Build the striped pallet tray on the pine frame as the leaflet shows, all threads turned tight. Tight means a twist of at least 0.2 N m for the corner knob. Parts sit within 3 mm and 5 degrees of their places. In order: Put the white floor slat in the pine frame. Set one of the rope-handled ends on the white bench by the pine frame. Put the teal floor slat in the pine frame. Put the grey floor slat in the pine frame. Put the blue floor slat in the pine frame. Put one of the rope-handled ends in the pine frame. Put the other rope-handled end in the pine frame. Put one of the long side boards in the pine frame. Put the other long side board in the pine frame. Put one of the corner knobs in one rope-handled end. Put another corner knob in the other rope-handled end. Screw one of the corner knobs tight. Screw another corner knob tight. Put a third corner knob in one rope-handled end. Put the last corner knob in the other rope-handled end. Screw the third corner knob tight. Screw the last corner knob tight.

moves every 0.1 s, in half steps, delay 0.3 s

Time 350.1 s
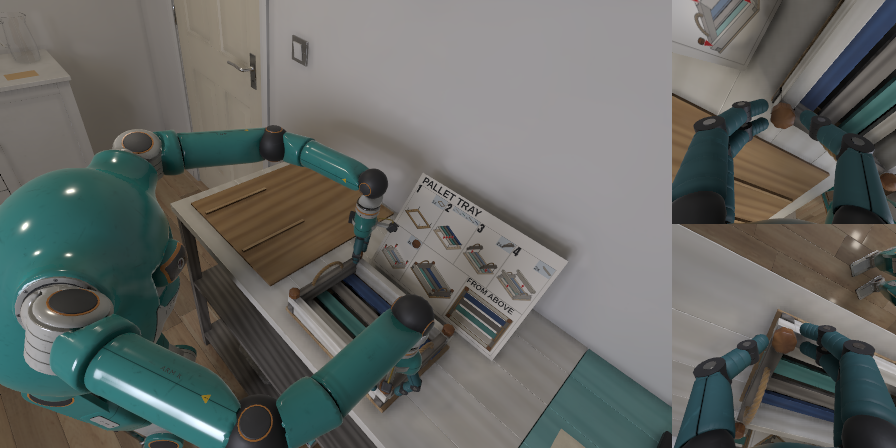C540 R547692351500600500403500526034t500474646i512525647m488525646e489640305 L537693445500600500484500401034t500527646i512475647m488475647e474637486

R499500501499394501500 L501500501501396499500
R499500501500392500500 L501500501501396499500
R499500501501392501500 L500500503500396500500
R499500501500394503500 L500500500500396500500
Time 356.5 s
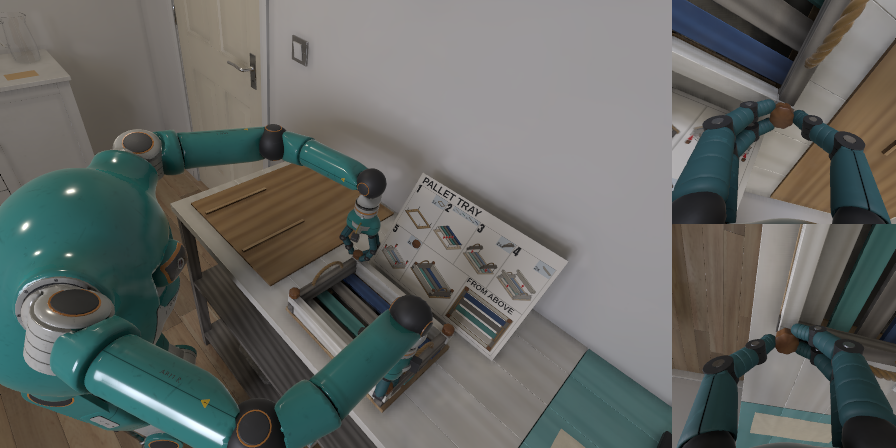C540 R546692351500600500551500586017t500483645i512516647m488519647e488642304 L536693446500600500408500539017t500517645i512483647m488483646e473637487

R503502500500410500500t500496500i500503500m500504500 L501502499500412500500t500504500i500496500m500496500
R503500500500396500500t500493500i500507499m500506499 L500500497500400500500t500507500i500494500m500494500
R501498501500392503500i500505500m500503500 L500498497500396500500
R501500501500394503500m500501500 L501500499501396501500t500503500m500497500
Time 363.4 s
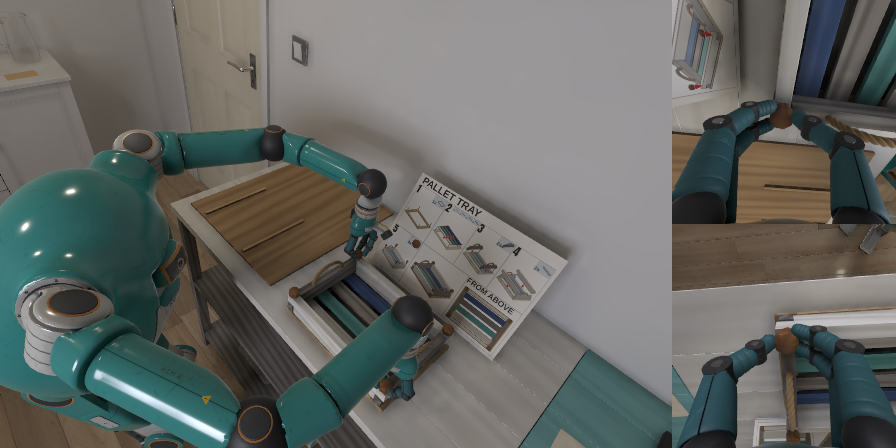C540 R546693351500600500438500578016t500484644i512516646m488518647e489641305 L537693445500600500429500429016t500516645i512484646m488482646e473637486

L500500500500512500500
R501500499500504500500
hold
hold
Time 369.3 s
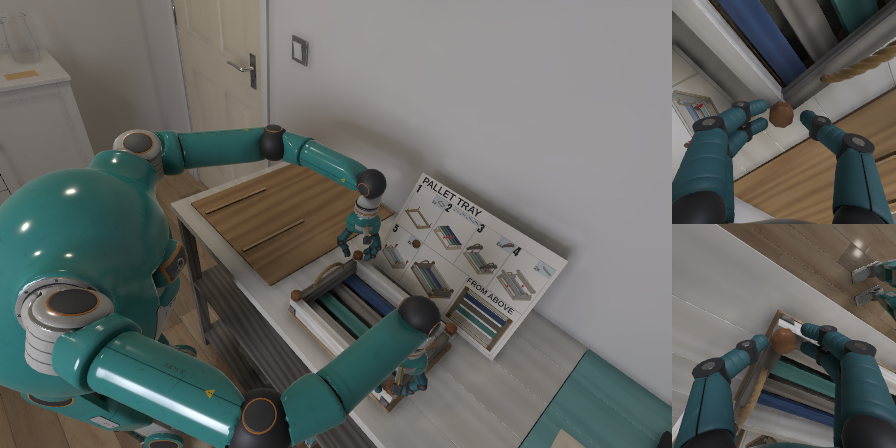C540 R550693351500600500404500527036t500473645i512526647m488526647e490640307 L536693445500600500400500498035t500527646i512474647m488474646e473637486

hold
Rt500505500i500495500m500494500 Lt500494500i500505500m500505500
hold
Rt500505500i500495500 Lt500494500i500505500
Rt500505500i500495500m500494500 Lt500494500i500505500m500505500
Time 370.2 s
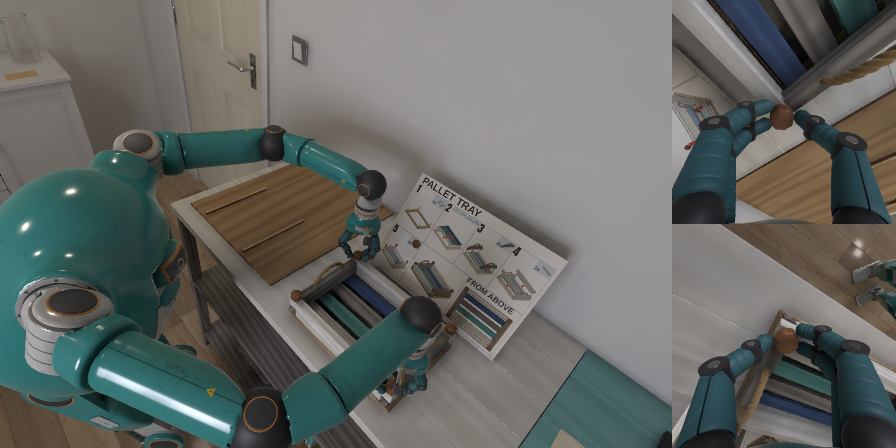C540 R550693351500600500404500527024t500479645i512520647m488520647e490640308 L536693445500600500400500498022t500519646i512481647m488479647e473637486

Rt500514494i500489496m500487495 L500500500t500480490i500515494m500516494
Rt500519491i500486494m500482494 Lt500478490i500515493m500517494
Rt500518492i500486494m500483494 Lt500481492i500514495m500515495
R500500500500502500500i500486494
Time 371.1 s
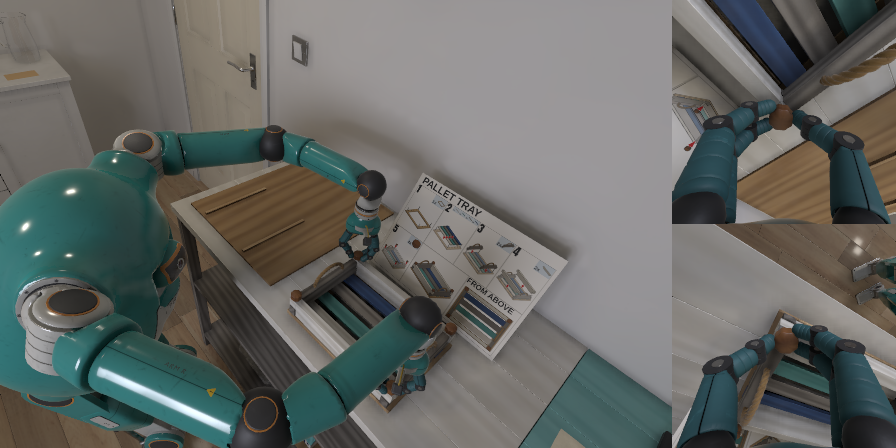C540 R550693351500600500405500530017t500483645i512517646m488518647e490640308 L536693445500600500400500499017t500516645i512483647m488481646e473637486

R501498499500520500500t500524488i500482492m500479491
R500498500500514500500t500525488i500481492m500478491
Rt500524488m500477490
L500498500
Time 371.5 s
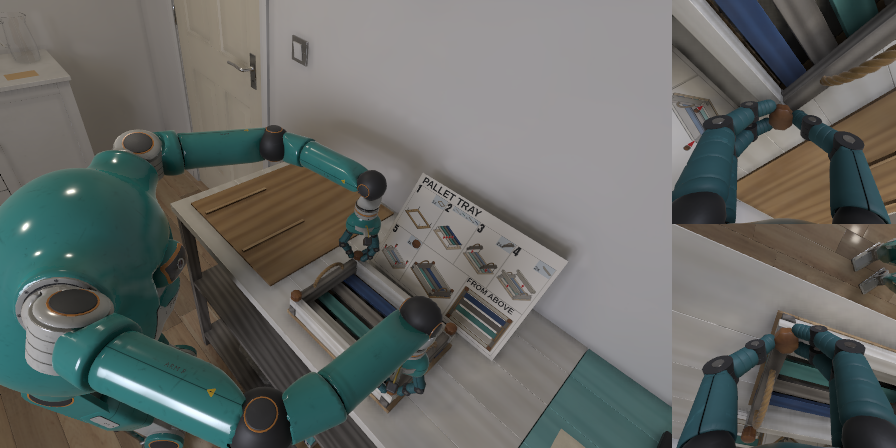C540 R550693351500600500410500543017t500483645i512516646m488518647e490640308 L536693445500600500400500498017t500516645i512483647m488481646e473637486

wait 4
L500496500
hold
hold
hold
R500500500500506500500
R501500501500510500500
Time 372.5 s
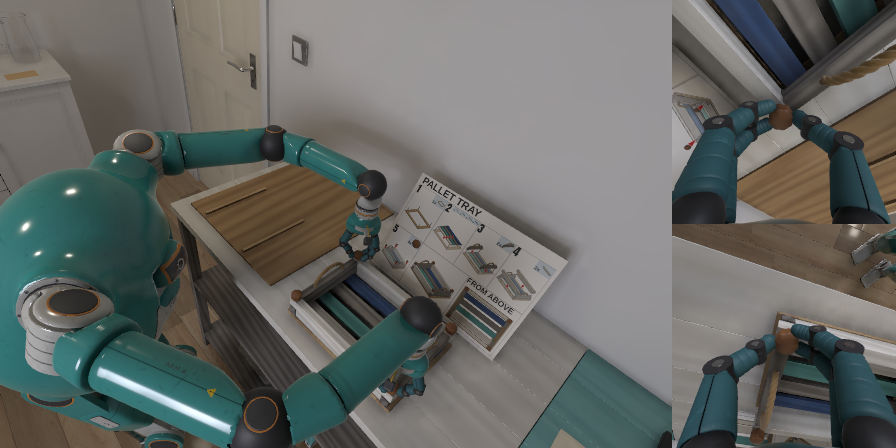C540 R550693350500600500412500548016t500484645i512515646m488518647e490640308 L536693445500600500400500498017t500516645i512483647m488481646e474637486

R501498501500512500500
R500498500501512501500 L499498499500502500500
R500498500501508501500 Lt500482492i500514494
Lt500481492i500516494m500517494
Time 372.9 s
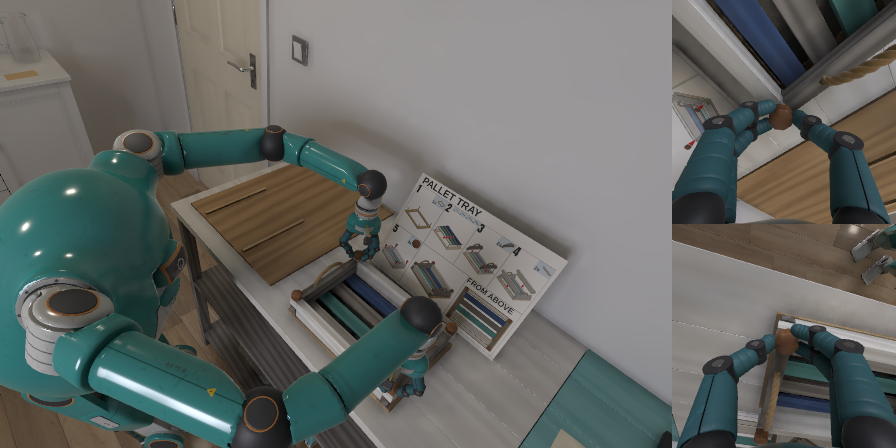C540 R550693350500600499415500552016t500484645i512515646m488518647e490640308 L536693445500600500400500498017t500516645i512483647m488481647e473637486

Lt500479490i500518493m500519493
Lt500476488i500519491m500520492
Rt500518492i500488495m500482493 L499496499500498500500t500481491i500515494m500516494
R499498501500494500500t500506498i500496499m500494498 L499496499500492500500t500493497i500505498m500506498
R499498501500488500500t500499500i500501500m500501500 L500496500500486500500t500501500i500499500m500499500
R499500501500490500500t500498500i500502500m500502500 L501498499500488500500t500502500i500497500m500498500
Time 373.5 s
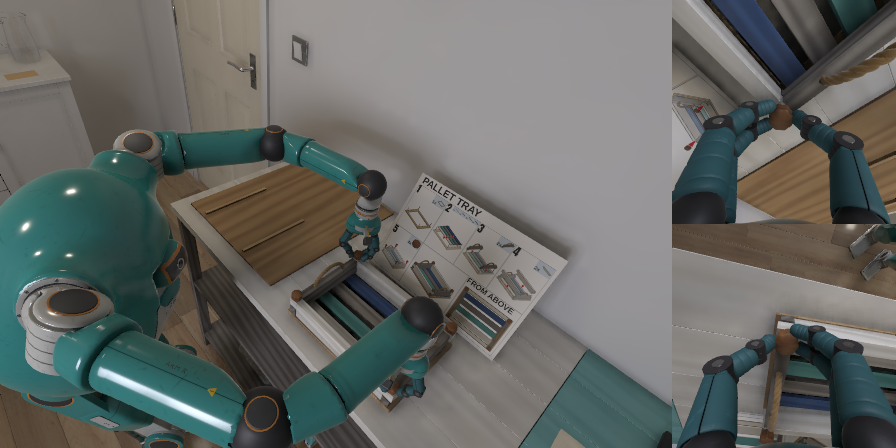C540 R550693350500600500417500555016t500484645i512515646m488518647e490640308 L536693445500600500400500499016t500516645i512483647m488481646e474637486

R500498500500494500500t500497500i500503500m500503500 L500496500500492500500t500503500i500496500m500497500
R500488500t500497500i500504500m500504500 L499486501t500504500i500495500m500496500
R497472500501500499500t500491500i500510500m500507500 L496472501500500497500t500510500i500492500m500491500
R489458497501498496500t500493500 L490460501500498494500t500508500m500494500
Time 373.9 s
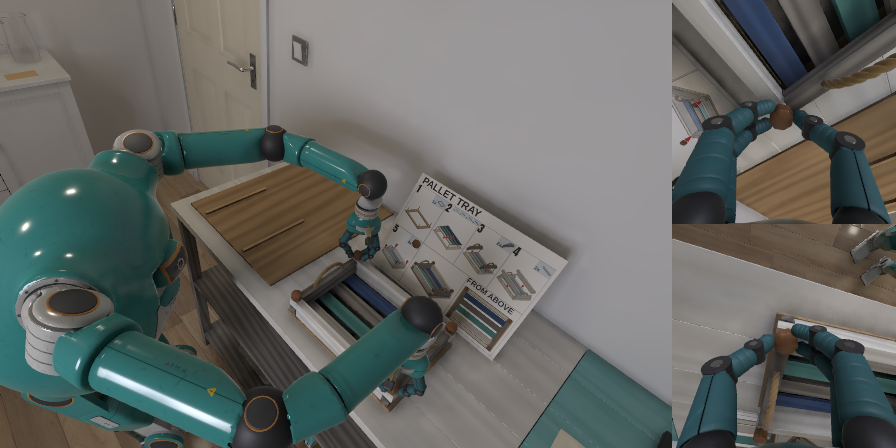C540 R550693351500600500413500550020t500481645i512516646m488520647e490640308 L536693445500600500400500491020t500518646i512482647m488479647e474637486

R480452497500492492500m500504499 L483454503500494492500m500498500
R473454496502486487500t500498500 L472454503499488490500
R468458495502482487500 L465458504497482486500t500501500
R465464495500480486500 L462464504496478484500
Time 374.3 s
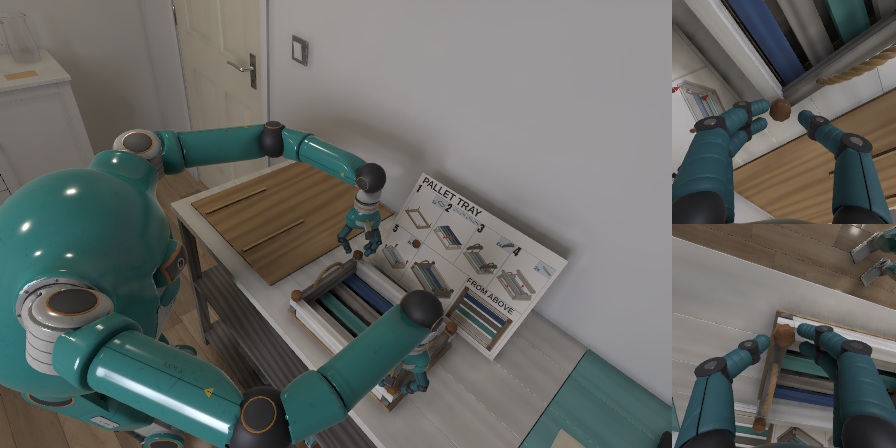C540 R549687350502600500412501548034t500474645i512524646m488526647e489638306 L535687445502600500401502489035t500526646i512475647m488472647e473634488

R462468495499480484500 L462468504497478486500
R462468495500480486500 L463470503497480486500
R465470495499480487500 L465470501494480486500
R470476495497480489500 L469476503494480489500
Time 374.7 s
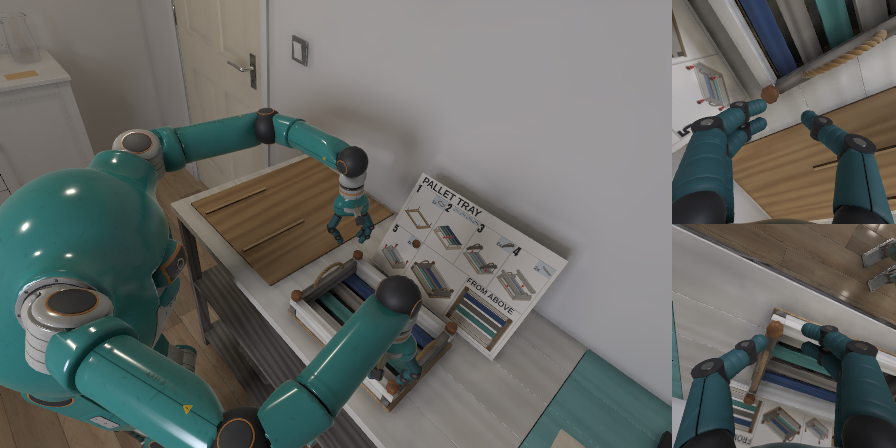C540 R543678350512599501408511537038t500472645i512527646m488527646e485634297 L528678446512599499403512477038t500528646i512473647m488473647e467630498

R475478497499482490500 L475480503494482491500
R480482497499486493500 L479484501496486493500
R483486497497488494500 L482486501496488493500
R486490497497490494500 L484490501497490494500
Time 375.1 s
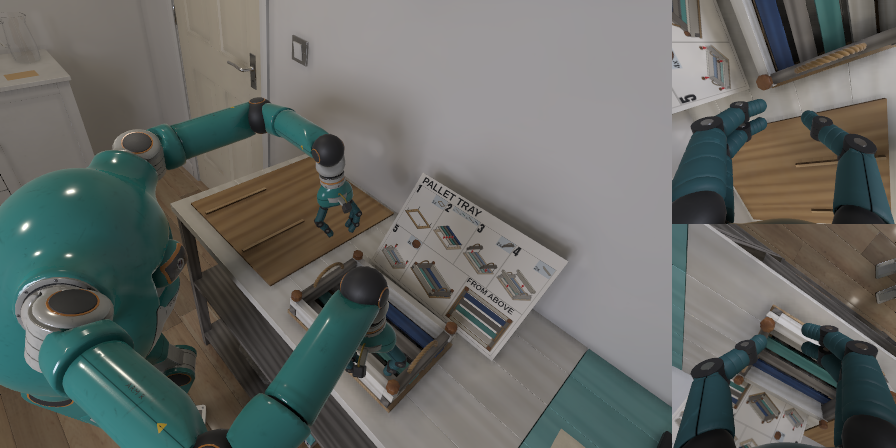C540 R535672349523597502405522522038t500472645i512527646m488527646e479631289 L521671446523597498410521461038t500528646i512473647m488473647e461627505

R489492500499492496500 L489492500497492497500
L494496500499496499500
R500498500
hold
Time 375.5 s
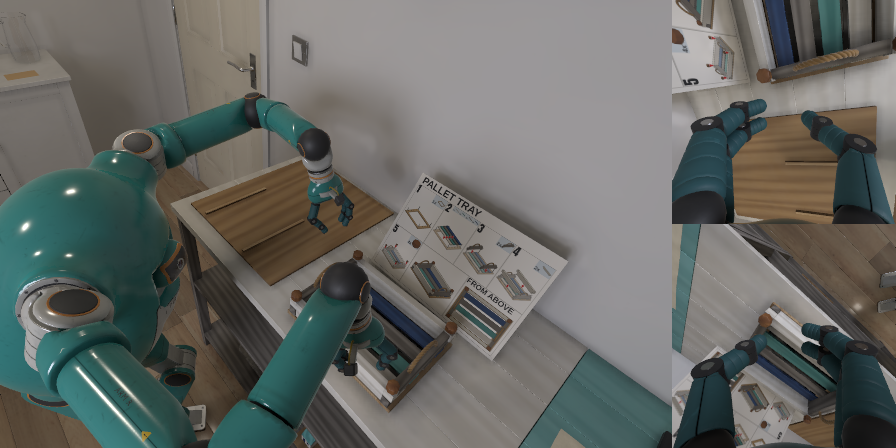C540 R531668348528596503405528512038t500472645i512527646m488527646e476629286 L517668446529596498416524452038t500528646i512473647m488473647e458626509

hold
hold
hold
hold
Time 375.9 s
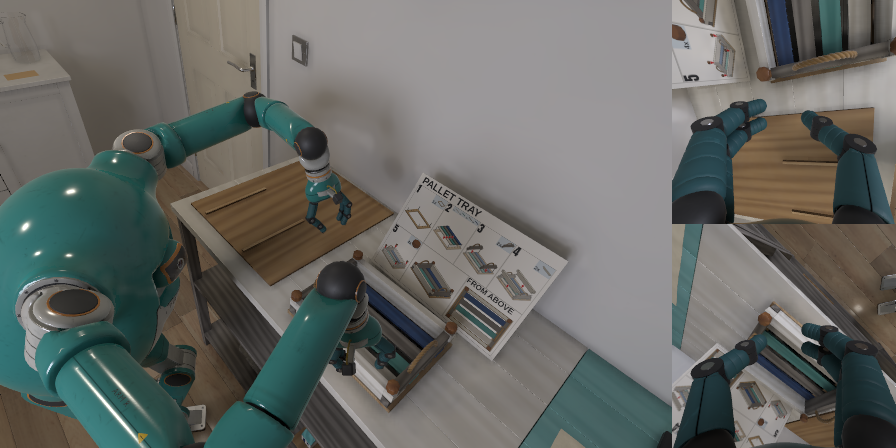C540 R530668348529596503405528510038t500472645i512527646m488527646e476629285 L516668446530595498417525450038t500528646i512473647m488473647e458626509

hold
hold
hold
hold
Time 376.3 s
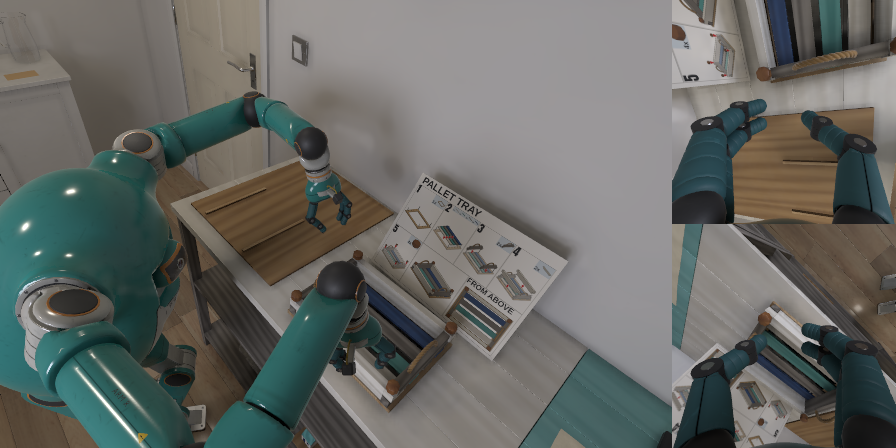C540 R530668348529596503405528510038t500472645i512527646m488527646e476629285 L516668446529596498417525451038t500528646i512473647m488473647e458626509

hold
hold
hold
hold
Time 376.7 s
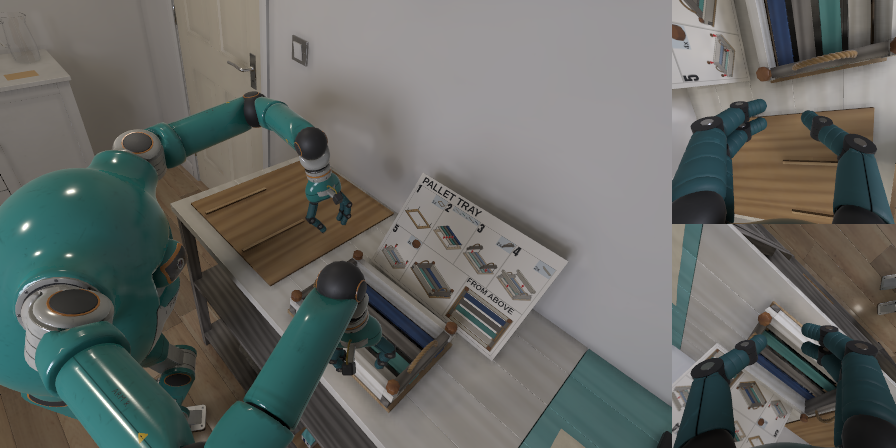C540 R530668348529596503405528510038t500472645i512527646m488527646e476629285 L516668446529596498417525451038t500528646i512473647m488473647e458626509

done
